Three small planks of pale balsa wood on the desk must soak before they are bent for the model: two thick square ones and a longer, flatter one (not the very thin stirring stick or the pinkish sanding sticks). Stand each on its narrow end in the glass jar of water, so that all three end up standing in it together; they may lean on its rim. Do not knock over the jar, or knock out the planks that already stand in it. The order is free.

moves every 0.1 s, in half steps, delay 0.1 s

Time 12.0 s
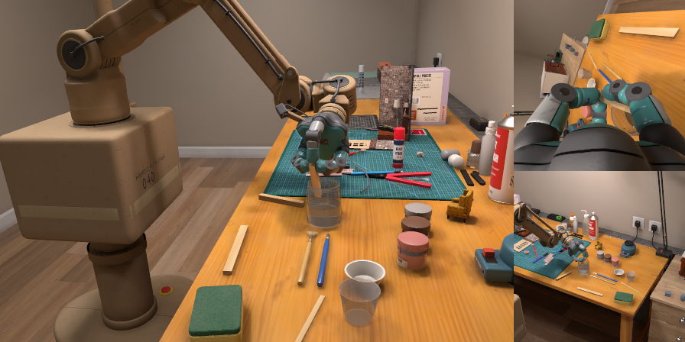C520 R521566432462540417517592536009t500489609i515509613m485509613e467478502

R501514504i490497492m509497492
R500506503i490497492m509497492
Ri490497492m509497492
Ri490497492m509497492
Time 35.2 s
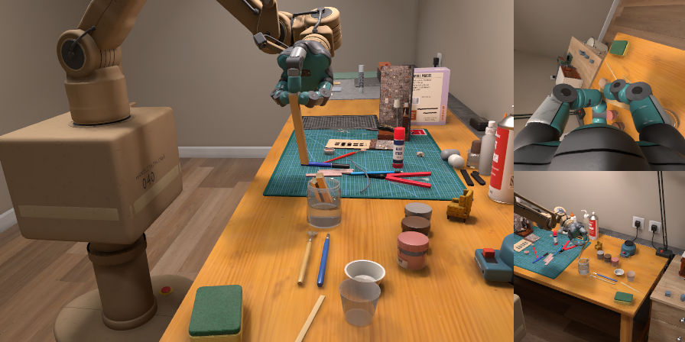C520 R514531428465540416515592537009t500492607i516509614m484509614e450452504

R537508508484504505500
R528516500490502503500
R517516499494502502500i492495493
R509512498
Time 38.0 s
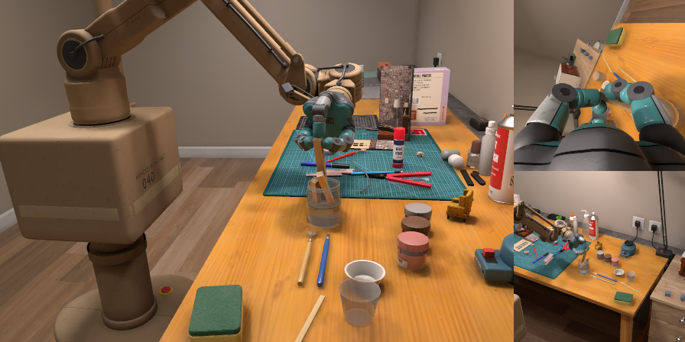C520 R523553432461530413513595527012t500491607i517510612m483510612e466475504

Rt500490501i506504498m494504499
Rt500488502i507504499m494504500
Rt500489502i504503499m496502500
Rt500493502i502501500m499501500
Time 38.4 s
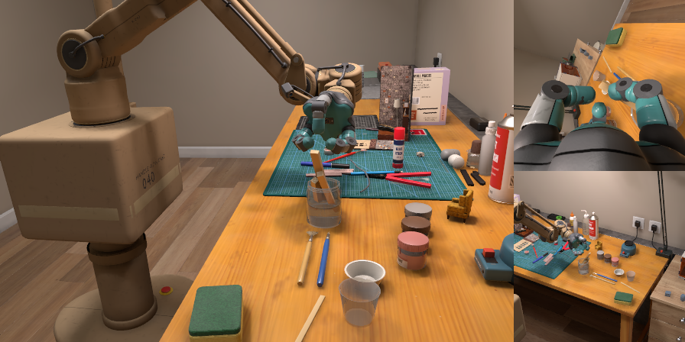C520 R523553432461530413513595527026t500481608i522513610m477513610e466475504

Rt500496501i499500500m501499500
hold
hold
hold
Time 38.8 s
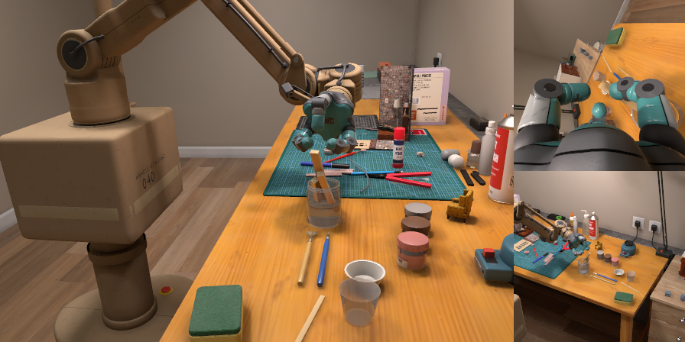C520 R523553432461530413513595527030t500476610i522513610m477513610e466475504

hold
hold
hold
R506498513503500498500t500498500i501501500m499501500
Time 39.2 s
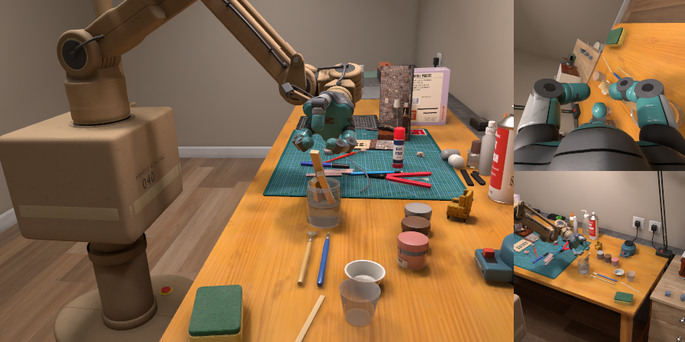C520 R523553432461530413513595527030t500476610i522513610m478513610e466475504

R511494527509500495500t500494500i504502500m496502500
R518490542515502493500t500491500i507504500m493504500
R525488554521502491500t500489502i509505502m491505502
R531486567527500489500t500489505i510506505m490506505
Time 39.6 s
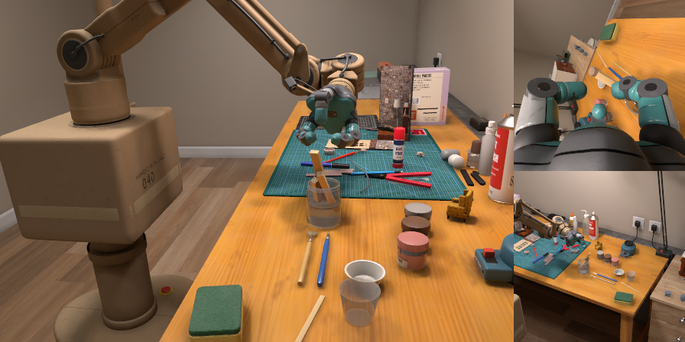C520 R526552439462539416517592535040t500469610i526515610m474515610e466472506

R533484573528500488500t500490506i511506507m489506507
R531486567526500487500t500488508i511506508m489506508
R526488558522500490500t500488506i511506506m489506506
R518490542518500493500
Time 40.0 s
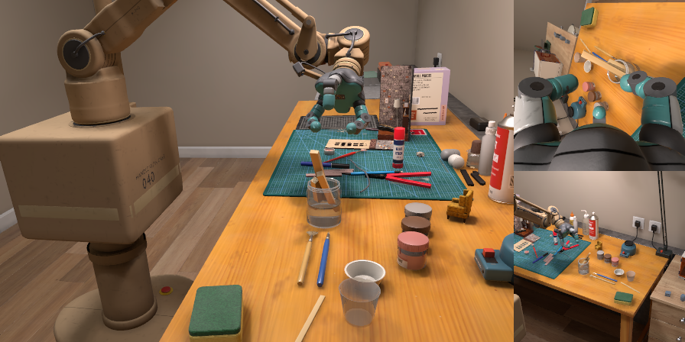C520 R533549454467558426524582552066t500456617i538522617m462522618e463466512

R511494527512500496500
Rm498501500
R501498502502500499500
hold
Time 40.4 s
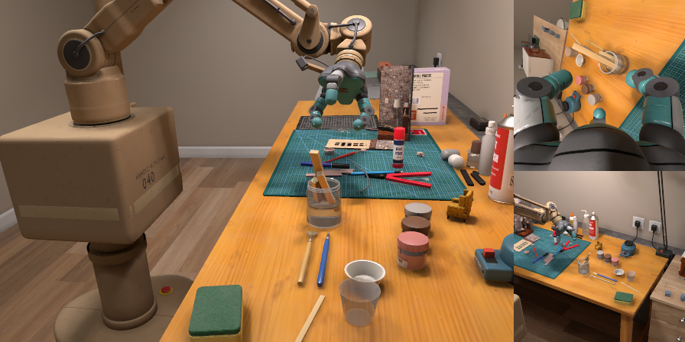C520 R536548459468564430526577558079t500450620i543525620m457525620e462464515

hold
hold
hold
hold
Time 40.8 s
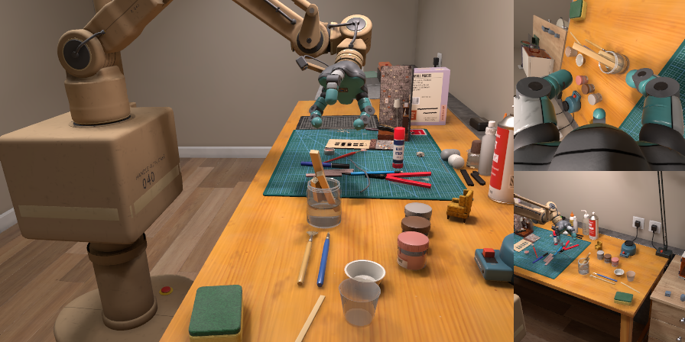C520 R536548459468564430526577558080t500449620i543525620m457525620e462463514

hold
hold
hold
hold
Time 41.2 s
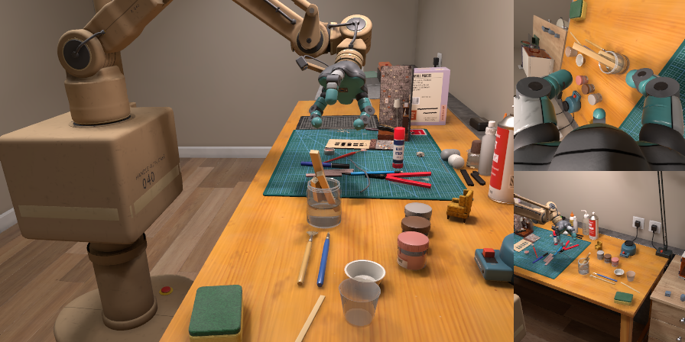C520 R536548459468564430526577558080t500449620i543525620m457525620e462463514

hold
hold
hold
hold
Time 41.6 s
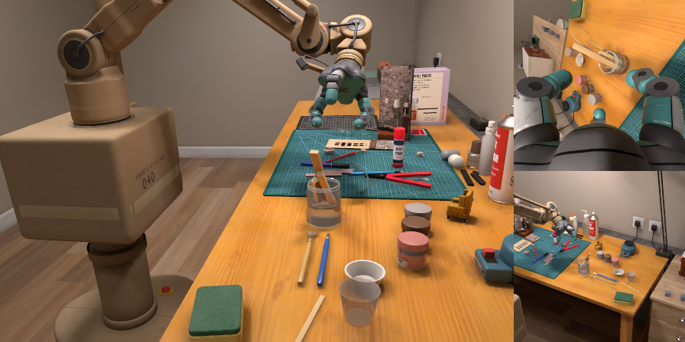C520 R536548459468564430526577558080t500449620i543525620m457525620e462463514

hold
hold
hold
hold
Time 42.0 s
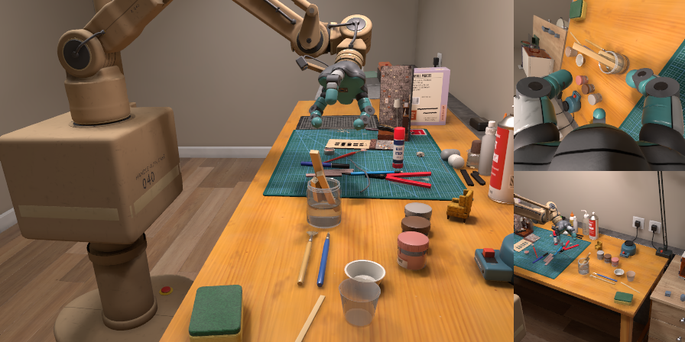C520 R536548459468564430526577558080t500449620i543525620m457525620e462463514

hold
hold
hold
hold
hold
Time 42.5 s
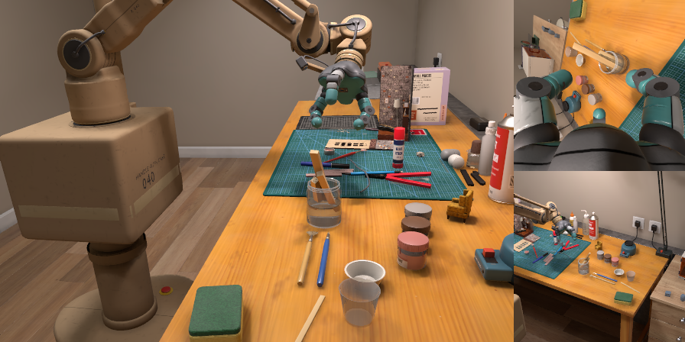C520 R536548459468564430526577558080t500449620i543525620m457525620e462463514

hold
hold
hold
hold
hold
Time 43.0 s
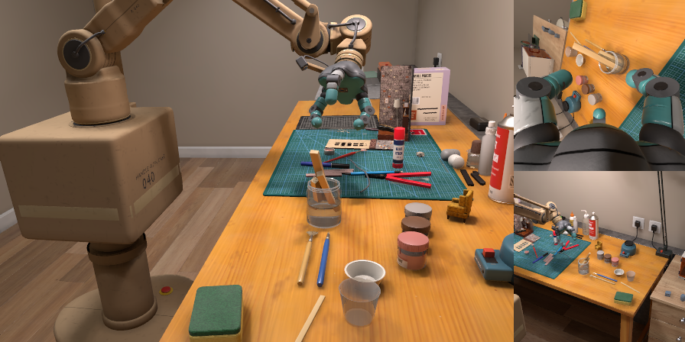C520 R536548459468564430526577558080t500449620i543525620m457525620e462463514

hold
hold
hold
hold
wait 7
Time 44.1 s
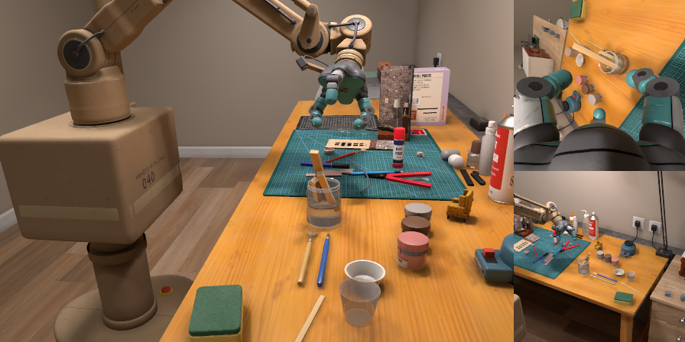C520 R536548459468564430526577558080t500449620i543525620m457525620e462463514

hold
hold
hold
hold
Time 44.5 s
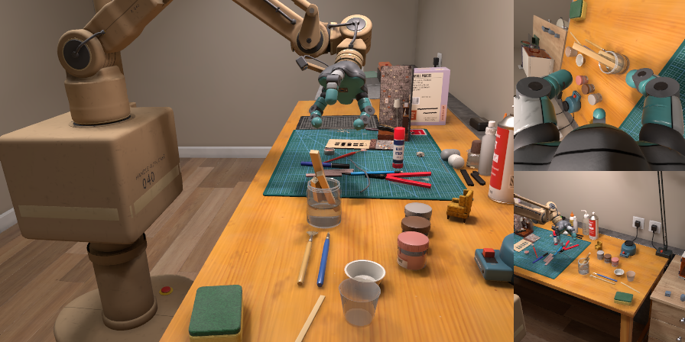C520 R536548459468564430526577558080t500449620i543525620m457525620e462463514

hold
hold
hold
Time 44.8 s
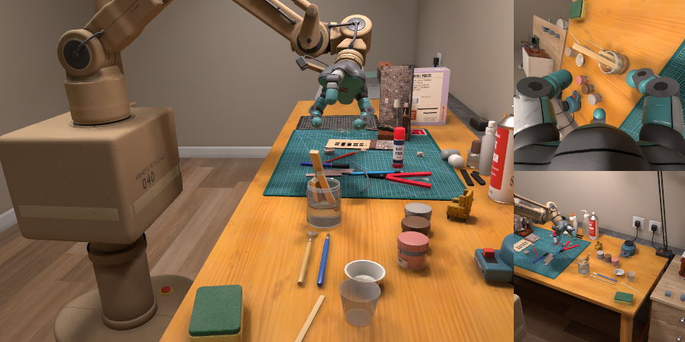C520 R536548459468564430526577558080t500449620i543525620m457525620e462463514

hold
hold
hold
hold
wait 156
done
